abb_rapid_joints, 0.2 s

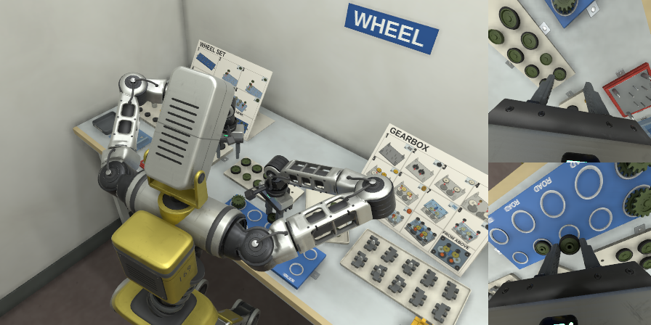R joints 115 43 -114 133 -81 73 -70, 305 -138 76, 0 0 -100, 42 91 0, 38. L joints 118 31 -115 102 112 -76 91, 434 116 122, 1 0 -100, -47 88 -1, 56. Torso joints 320. Base. Camera -424 -460 1045, 63 37 -68, 51 -86 0
T_ROB_R: MoveAbsJ [115.3,42.9,-114.1,133.5,-80.7,73.2,-69.7], vmax, fine, tool0;
T_ROB_R: g_MoveTo 38.2;
T_ROB_L: MoveAbsJ [117.7,31.0,-114.7,101.6,111.6,-76.3,91.0], vmax, fine, tool0;
T_ROB_L: g_MoveTo 56.4;
Set_torso [320.1];
Set_base [0.0,0.0,0.0];

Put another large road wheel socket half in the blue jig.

T_ROB_R: MoveAbsJ [113.9,42.8,-114.9,133.9,-82.7,72.3,-68.9], vmax, fine, tool0;
T_ROB_R: g_MoveTo 0.6;
Set_base [0.1,0.0,0.0];
